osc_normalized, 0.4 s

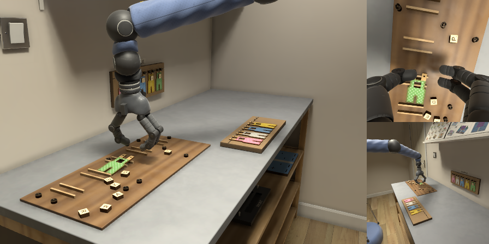R 913 -158 56, 1 -12 -99, -99 -16 1, 46, tips 0 -35 159, 15 33 160, -15 33 160. Base. Camera 283 590 418, 50 -82 -28, -85 -52 1

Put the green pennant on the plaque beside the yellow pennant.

[0.098, 0.197, -0.072, -0.009, -0.006, -0.164, 0.40, 0.000, 0.000, 0.000, 0.000, 0.000, 0.000, 0.000, 0.000, 0.000, 0.000, 0.000, -0.002]
